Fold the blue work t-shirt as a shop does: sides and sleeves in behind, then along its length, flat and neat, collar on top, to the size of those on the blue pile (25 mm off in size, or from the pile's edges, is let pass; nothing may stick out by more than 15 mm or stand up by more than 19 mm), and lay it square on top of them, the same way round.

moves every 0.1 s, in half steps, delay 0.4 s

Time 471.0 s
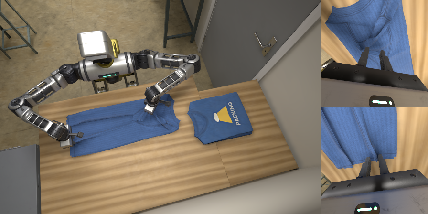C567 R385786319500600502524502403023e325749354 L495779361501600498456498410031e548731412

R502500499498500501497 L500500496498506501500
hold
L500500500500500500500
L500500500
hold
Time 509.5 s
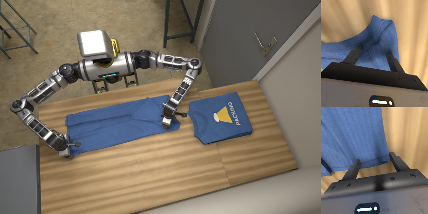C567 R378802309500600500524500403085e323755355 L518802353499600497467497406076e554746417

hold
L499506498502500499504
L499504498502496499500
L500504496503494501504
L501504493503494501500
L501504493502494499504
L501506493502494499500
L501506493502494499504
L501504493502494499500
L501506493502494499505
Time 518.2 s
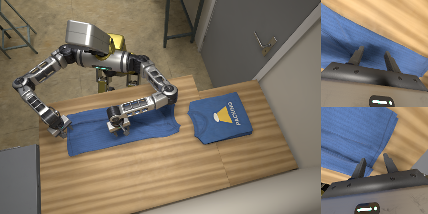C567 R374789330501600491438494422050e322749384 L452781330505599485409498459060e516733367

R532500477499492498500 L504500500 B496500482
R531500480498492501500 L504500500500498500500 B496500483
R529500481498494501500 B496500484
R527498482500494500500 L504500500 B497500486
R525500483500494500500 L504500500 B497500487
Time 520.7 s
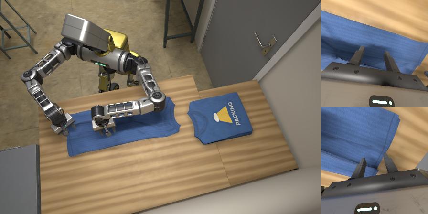C567 R377788334504599484429492430050e329748396 L431781329504599485404499472057e498733357

R492500532492526491500 L441508475
R494498531492524491497 L439508476497502499497
R493500529494520492500 L437508480
R492502527495518493500 L436510482
R493504525495516493500 L432514484
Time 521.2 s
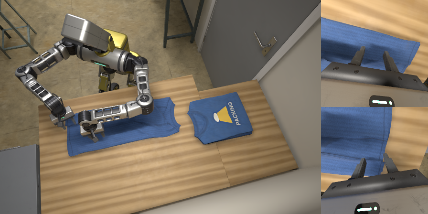C567 R375788343506596474413492451050e318750403 L416783322504599484403500476053e482733353

R493506525495514493500 L427516484
R493510525497514493500 L427520484
R493512523497512493500 L430522485500502500497
R494514520496510495500 L437524486
R496514517497508497500 L445524489498500501500
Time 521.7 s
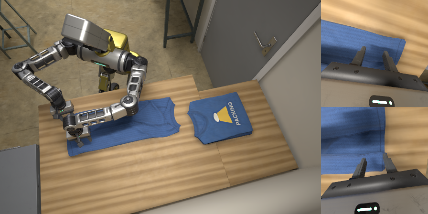C567 R373788350508594467406496467047e312751410 L397786317504599483403500476050e462736353

R498516510499506498500 L462524493
R498516505499504498500 L478522494
R499516503 L489520496
R499518503 L497520499
R500518500 L500520500
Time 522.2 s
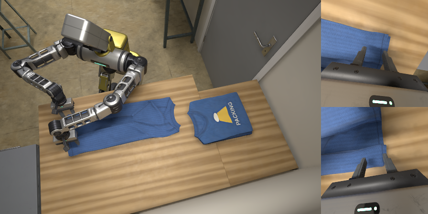C567 R372792355509593464403500476047e308754415 L382792314504599483403500476047e443742358

R500518500 L500520500
R500518500 L500518500
R500518500 L500516500
R500516500500500500497 L500514500
R500514500 L500512500
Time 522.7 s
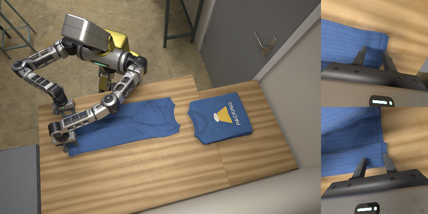C567 R372796355509593463403500476047e308756415 L381797313504598483403500476047e441744358

hold
L500502500
R500502500
L500502500
hold
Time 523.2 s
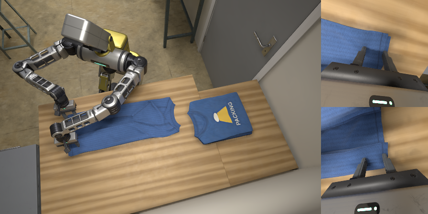C567 R372801355509593463403500476044e307758416 L380801313504598483403500476047e442746357

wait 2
R500504500 L500504500
hold
R500506500 L500504500
R502506499502500499497 L503504501500500500495
R503504501 L503506501
R504504500500500500492 L504506500502500499496
R506506499 L505506502
R507506501502500499496 L507506501500500500495
R507504501
R507506501500500500496 L506506499500500500496
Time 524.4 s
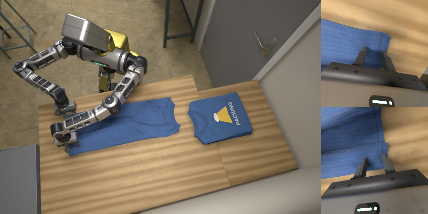C567 R372801355509593463403500477037e308759416 L381801314504598483403500476038e442746357

L507504501
R507506501502498499495 L507506501502500499496
R507506501 L506506499
R507506501502500499496 L506506499499500498495
R507504501 L507504501499500498500
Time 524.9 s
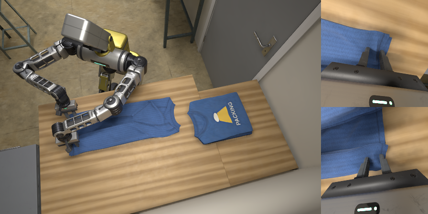C567 R373801356508592463403500477029e308759415 L382801314503598483403499476029e444746356

R507506501500500500495 L506504499502500499496
R507506501 L506506499
R507506501502500499495 L507506501500500500495
R507506501 L509506500
R507504501502500499496 L506506499499500498497
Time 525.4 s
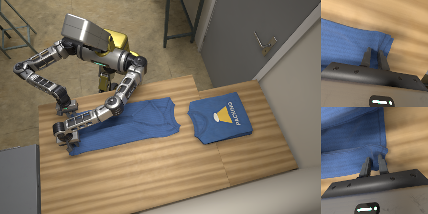C567 R374801356509593463403500477017e309758414 L383801314504598483403500476017e446746355

R507506501 L506506499
R505506502 L504506500502500499495
hold
hold
hold
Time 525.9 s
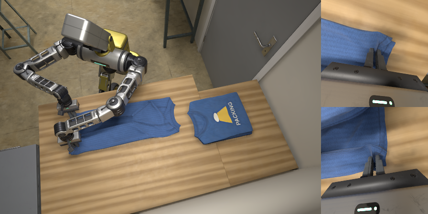C567 R376801356508593463403500477009e310758413 L385801315504598483403500476009e448745355

hold
hold
hold
hold
hold
hold
hold
L502504499
hold
L502506499
hold
hold
hold
hold
R502506499 L502504499
hold
L502506499
hold
hold
hold
hold
hold
L502504499
hold
hold
L502506499
hold
hold
hold
hold
hold
L502504499
hold
L502506499
hold
hold
hold
hold
hold
hold
L502504499
hold
L502506499
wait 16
R503500501 L504500500
R505496502 L506494499498500501500
R507490501499498498500 L506490499
R507484501 L504484500498500501500
R507482501501500497495 L505482502498500501500
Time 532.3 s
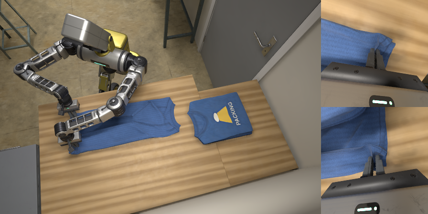C567 R376801356508593463403500477009e310758413 L385801315504599483403500476003e448745355

R507480501 L507480501
R506480499 L507482501499500503500
R505484502 L505484502
R505486502 L504486500498500501500
R503488501 L504488500498500501500
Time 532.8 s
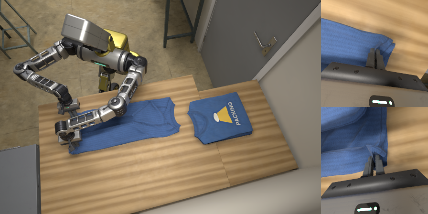C567 R378797357510593464403501476006e310757412 L387798315503598482403499476003e451743354

R502494499
hold
hold
hold
L500500500
